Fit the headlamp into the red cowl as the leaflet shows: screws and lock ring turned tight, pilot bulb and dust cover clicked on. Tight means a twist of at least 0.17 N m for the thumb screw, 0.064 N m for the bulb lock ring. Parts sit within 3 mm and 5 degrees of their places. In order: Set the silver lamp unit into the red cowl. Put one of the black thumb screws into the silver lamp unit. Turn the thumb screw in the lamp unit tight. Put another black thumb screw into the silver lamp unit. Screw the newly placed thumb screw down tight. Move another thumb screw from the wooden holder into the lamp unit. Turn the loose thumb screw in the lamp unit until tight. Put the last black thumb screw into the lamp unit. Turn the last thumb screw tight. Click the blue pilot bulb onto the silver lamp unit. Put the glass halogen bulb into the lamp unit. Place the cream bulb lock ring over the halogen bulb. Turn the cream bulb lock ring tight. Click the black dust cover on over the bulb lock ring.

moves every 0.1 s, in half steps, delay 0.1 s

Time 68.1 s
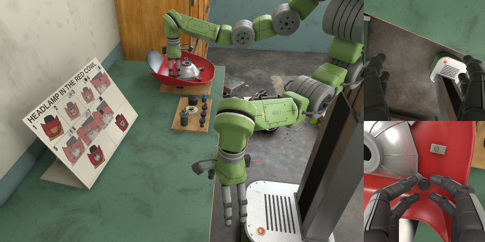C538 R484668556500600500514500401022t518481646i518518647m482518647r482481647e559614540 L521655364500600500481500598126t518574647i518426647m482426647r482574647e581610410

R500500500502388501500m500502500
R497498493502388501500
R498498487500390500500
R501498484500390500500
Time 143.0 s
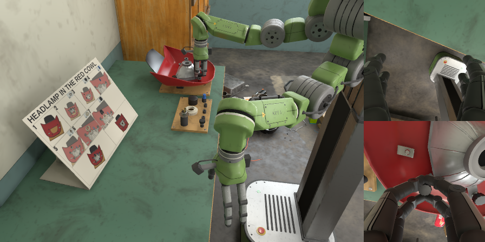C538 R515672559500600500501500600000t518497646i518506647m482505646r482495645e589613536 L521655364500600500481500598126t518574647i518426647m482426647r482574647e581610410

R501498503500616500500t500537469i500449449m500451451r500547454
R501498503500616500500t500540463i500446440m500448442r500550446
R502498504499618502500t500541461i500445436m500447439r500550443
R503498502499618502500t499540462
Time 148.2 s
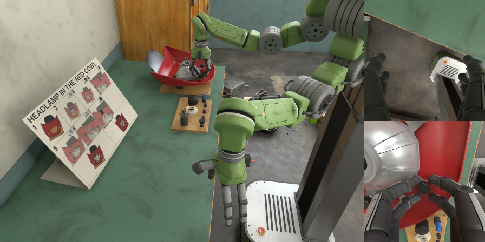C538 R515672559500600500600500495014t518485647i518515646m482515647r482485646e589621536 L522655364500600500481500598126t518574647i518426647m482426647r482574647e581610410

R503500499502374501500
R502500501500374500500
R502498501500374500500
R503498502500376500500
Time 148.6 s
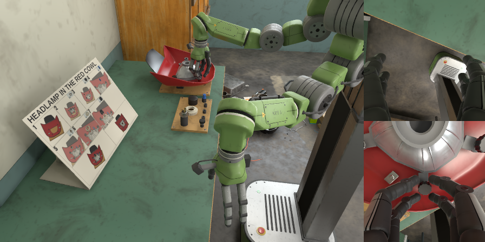C538 R515672559500600500566500575014t518485647i518515646m482515647r482485646e589618536 L521655364500600500481500598126t518574647i518426647m482426647r482574647e581610410

R503500502502374501500t500505500i500496500m500495500r500504500
R502500501502374501500
R503498499500402500500t500505500i500496500m500495500r500505500
R503498499500450500500t500505500i500495500m500495500r500505500
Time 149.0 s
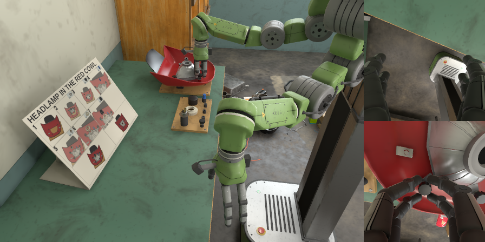C538 R515672559499600500484500599007t518489647i518512646m482511647r482488646e589615536 L521655364500600500481500598126t518574647i518426647m482426647r482574647e581610410

Rt500505500m500495500r500505500
R502500501500498500500t500505500i500495500m500495500r500505500
Ri500495500m500496500r500505500
Rt500508496i500489495m500488495r500511495
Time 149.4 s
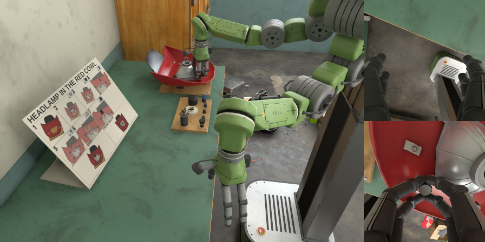C538 R515672559500600500471500596000t518494647i518509647m482507647r482493647e589614536 L521655364500600500481500598126t518574647i518426647m482426647r482574647e581610410

R502498501500526500500t500521488i500470482m500470481r500530482
R499498502500570500500t500532477i500457465m500456464r500543465
R499498502499604502500t500533476i500455462m500455461r500544462
R501498503499616502500t500534474i500454459m500453458r500545459
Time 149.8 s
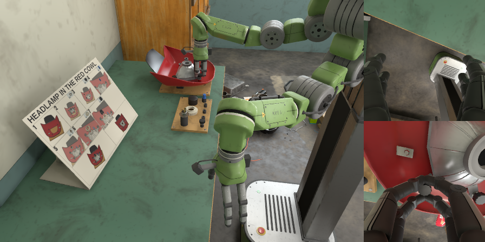C538 R515672559500600500503500600000t519497646i518506646m482505646r482496646e589614536 L521655364500600500481500598126t518574647i518426647m482426647r482574647e581610410

R501498503500616500500t500537469i500451452m500450450r500548452
R501498503500616500500t500540465i500448445m500448443r500550445
R502498504500618500500t499541462i500447441m500447439r500551441
R503498502499618502500
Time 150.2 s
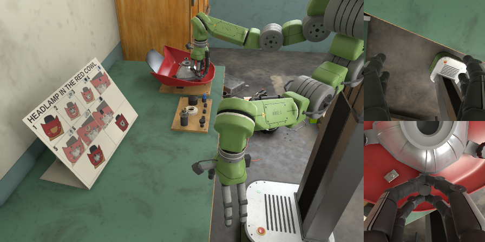C538 R515672559500600500576500565000t519498645i518506646m482505646r482496645e589618536 L521655364500600500481500598126t518574647i518426647m482426647r482574647e581610410

R503498502499618502500t500540463i500447441r500551442
R503498502500618500500
R503500502498616499500t500540464m500447440
R503498502500616500500
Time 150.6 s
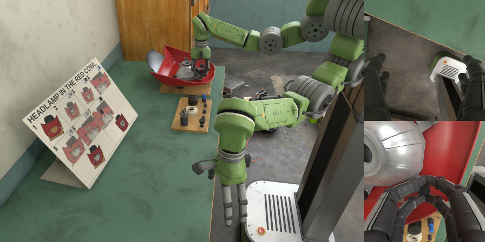C538 R515672559499600500599501487000t519498644i518506646m482505646r482497645e589621536 L522655364500600500481500598126t518574647i518426647m482426647r482574647e581610410

R506500501500616500500
R506500501500616500500
R504500500497618501500
R503500502497618501500
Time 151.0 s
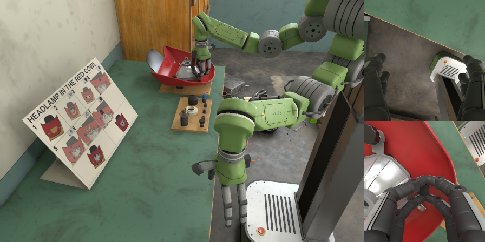C538 R516672559499600500558501418000t518498644i518506646m482505646r482497645e588625536 L521656364500600500481500598126t518574647i518426647m482426647r482574647e581610410

R505500503498618499500
R506500501498618499500
R506500499500618500500
R506500499500616500500
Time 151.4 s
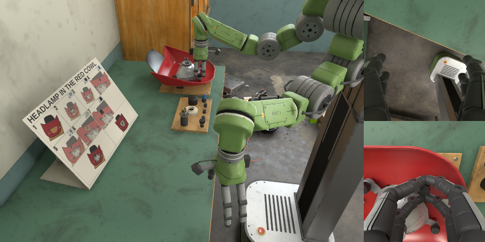C538 R515672559499600500477500403000t518498644i518506646m482505646r482497645e588628536 L521656364500600500481500598126t518574647i518426647m482426647r482574647e581610410

R506500499498616499500
R507500497498618499500
R507500497498618499500
R505500496497616501500
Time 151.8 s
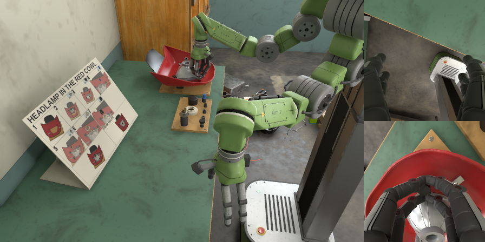C538 R515672559499600501412500452000t518498644i518506646m482505646r482497645e587630536 L521655364500600500481500598126t518574647i518426647m482426647r482574647e581610410

R503500495497616501500
R503500495498616499500
R500500496498618499500
R500500496500618500500
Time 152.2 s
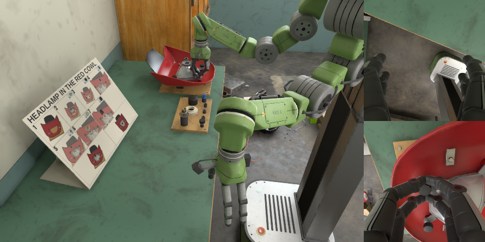C538 R515672559500600500405499532000t518498644i518506646m482505646r482497645e586632537 L522655364500600500481500598126t518574647i518426647m482426647r482574647e581610410

R500500496500592500500t500536469i500449448m500449447r500548450
R500500496499546502500t500520486i500466475m500466475r500531477
Rt500496499i500496496m500497496r500501497
R502500497498500499500t500487502i500509501m500510501r500489502
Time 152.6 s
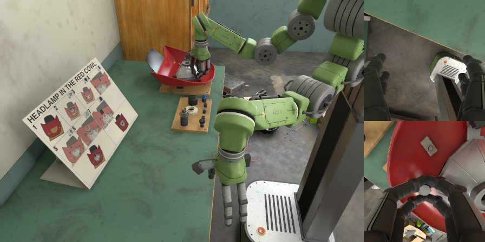C538 R515672559499600501434499575000t519497645i518506646m482505646r482496645e586634537 L522655364500600500481500598126t518574647i518426647m482426647r482574647e581610410

R500500496498500499500
Rr500491502
Rm500505501
Rm500503500
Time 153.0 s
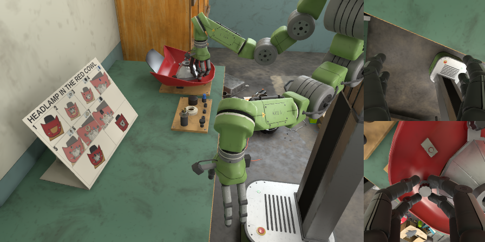C538 R515672558499600500435500576013t519485646i518514647m482514647r482486647e585634537 L521656364500600500481500598126t518574647i518426647m482426647r482574647e581610410

R505498503500472500500
R507498504500424500500m500500499
R507500504500388500500m500499500
R503500502500376500500
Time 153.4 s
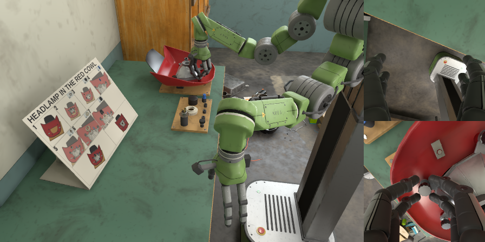C538 R515672559500600500413500549014t519485646i518515647m482516646r482485647e586633537 L521655364500600500481500598126t518574647i518426647m482426647r482574647e581610410

R502498501502376501500
R502498501502374501500
R502500501500374500500
R502500501500374500500
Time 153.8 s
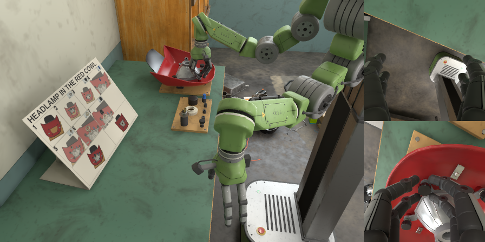C538 R515672559499600500407499463014t519485646i518515647m482515647r482485647e587631537 L521656364500600500481500598126t518574647i518426647m482426647r482574647e581610410

R503500502502376501500
R503498499502376501500
R503498499501374498500
R502498501501374498500
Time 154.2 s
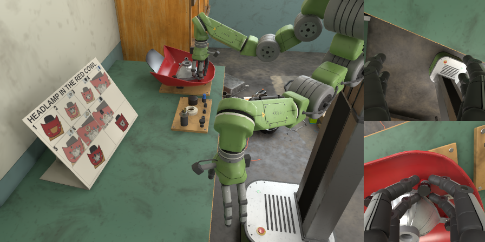C538 R515672559499600500471500404014t519485646i518515647m482515647r482485647e587629536 L521655364500600500481500598126t518574647i518426647m482426647r482574647e581610410

R502500501500374500500
R502498501502374501500
R503498499502374501500
R503498499500376500500
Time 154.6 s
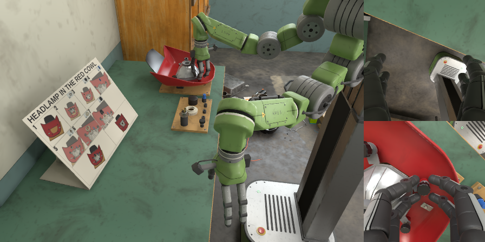C538 R515672559500600500557501418014t519485646i518515647m482515647r482485647e588626536 L521656364500600500481500598126t518574647i518426647m482426647r482574647e581610410

R503500499500376500500
R501500503500374500500
R502500501500374500500
R503498502502374501500
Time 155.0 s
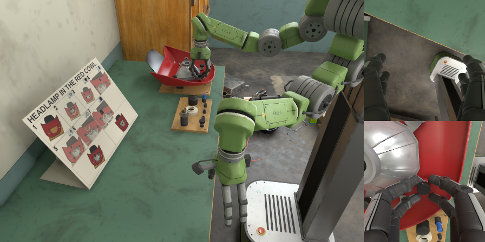C538 R515672559500600500600500493014t519485646i518515647m482515647r482485647e588623536 L522655364500600500481500598126t518574647i518426647m482426647r482574647e581610410

R504498500502374501500
R503498499500376500500
R502498501500376500500
R502500501500374500500
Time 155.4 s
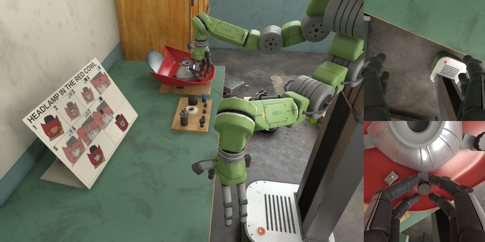C538 R515672559500600500568500573014t519485646i518515647m482515647r482485647e589620536 L522655364500600500481500598126t518574647i518426647m482426647r482574647e581610410

R502500501500374500500t500505500i500495500m500495500r500505500
R502498501500374500500
R502498501500402500500t500505500i500495500m500495500r500505500
R502498501500450500500t500505500i500494500m500495500r500505500
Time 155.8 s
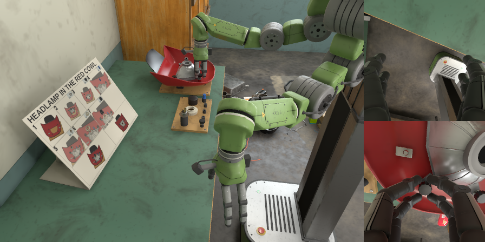C538 R515672559500600500486500599006t519489647i518511647m482512647r482489647e589617536 L521656364500600500481500598126t518574647i518426647m482426647r482574647e581610410

R503500499499486502500t500505500i500495500m500495500r500505500
Rt500505500i500494500m500495500r500505500
R503498502500500500500t500505498i500492497m500492497r500508497
Rt500520489i500470482m500471483r500529483
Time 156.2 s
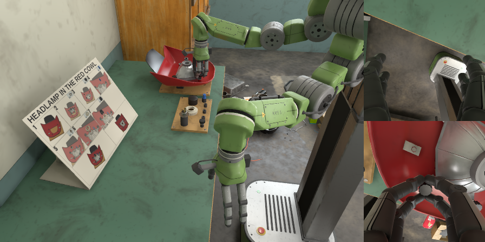C538 R515672559499600500474500596000t519494647i518507648m482507647r482493647e589616536 L521655364500600500481500598126t518574647i518426647m482426647r482574647e581610410

Rt500534475i500453459m500454460r500545461
R500500500500526500500t500529481i500459468m500460469r500539470e500488500 Le498502499
R500498500500570500500t500530479i500457464m500458465r500541466
R499498502499604502500t500531477i500455461m500456462r500543463
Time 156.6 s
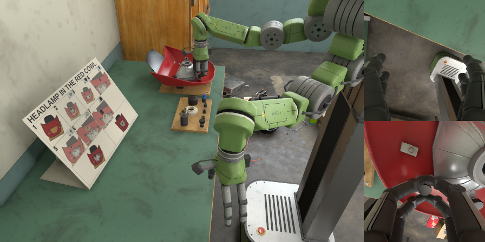C538 R515672559500600500486500599000t519496645i518505646m482505646r482496645e589615536 L521655364500600500481500598126t518574647i518426647m482426647r482574647e581611410

R499500502499616502500t499533475i500453458m500454459r500545460
R501498503500616500500t499536470i500450450m500451451r500548452
R501498503500616500500t499539466i500447442m500448444r500550445
R502498504500618500500t500540463i500447438m500447440r500551441
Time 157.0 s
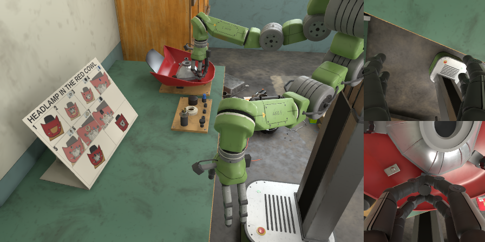C538 R515672559500600500562500578000t518497645i518505646m482505646r482496645e589617536 L522655364500600500481500598126t518574647i518426647m482426647r482574647e581611410

R505498503500618500500r500551442
R505498503500618500500t500539464
R505498503499618502500t500538465
R503498502499618502500t500538466i500446439
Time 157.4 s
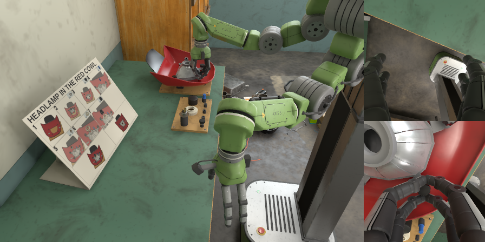C538 R516672559500600500600500506000t519498644i518506646m482505646r482497645e589621536 L522656364500600500481500598126t518574647i518426647m482426647r482574647e581611410

R503500502500616500500
R503500502498616499500
R503500502498618499500
R504500500500618500500
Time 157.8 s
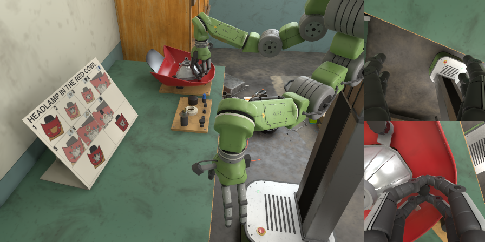C538 R516672559499600500572500430000t519498644i518506646m482505646r482497645e588624536 L521656364500600500481500598126t518574647i518426647m482426647r482574647e581611410

R504500500500618500500
R506500501500618500500
R506500501498618499500
R506500501498616499500
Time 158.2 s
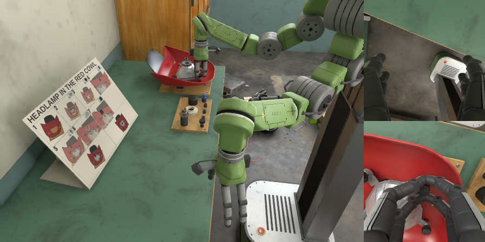C538 R515672559499600501496500400000t519498644i518506646m482505646r482497645e588627536 L521656364500600500481500598126t518574647i518426647m482426647r482574647e581611410

R507500500497616501500
R507500497500618500500
R507500497498618499500
R505500496497618501500
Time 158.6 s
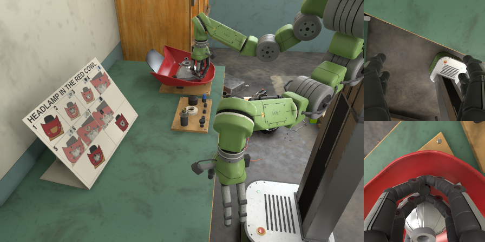C538 R515672559499600501423500436000t519498644i518506646m482505646r482497645e587629536 L521655364500600500481500598126t518574647i518426647m482426647r482574647e581611410

R505500496497618501500
R503500495498618499500
R502500497498616499500
R500500496498616499500
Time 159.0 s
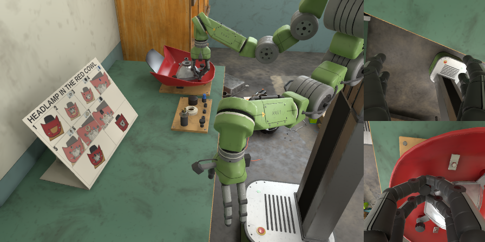C538 R515672559499600500401499515000t519498644i518506646m482505646r482497645e587631537 L522655364500600500481500598126t518574647i518426647m482426647r482574647e581611410

R500500496500618500500
R500500496500594500500t500535470i500448446m500450448r500548450
R502500497499548502500t500519487i500465474m500466475r500531477
Rt500496500i500496496m500497497r500501498
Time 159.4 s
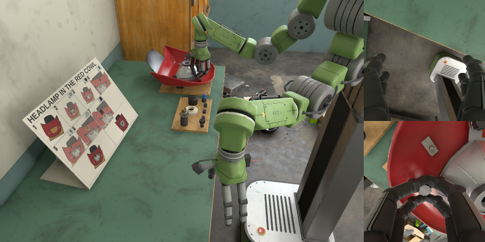C538 R515672559500600501435499576000t519498644i518506646m482505646r482497645e586633537 L522655364500600500481500598126t518574647i518426647m482426647r482574647e581611410

Rt499487503i500509500m500510501r500488502
Rm500509501
hold
Rm500505501
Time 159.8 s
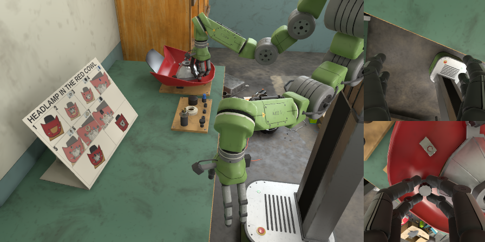C538 R515672559499600500437499577010t518486646i518512646m482512646r482488646e586633537 L522655364500600500481500598126t518574647i518426647m482426647r482574647e581611410

Rm500503500
R502498501500472500500m500501500
R505498503500424500500
R505500503500390500500
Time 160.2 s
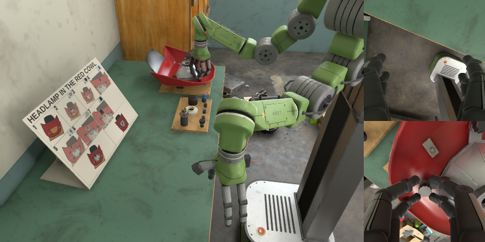C538 R515672559499600500427499568014t518485647i518515646m482516647r482485647e586633537 L521655364500600500481500598126t518574647i518426647m482426647r482574647e581611410

R505500503500378500500
R503498502501374498500
R502498501501374498500
R500498500502374501500
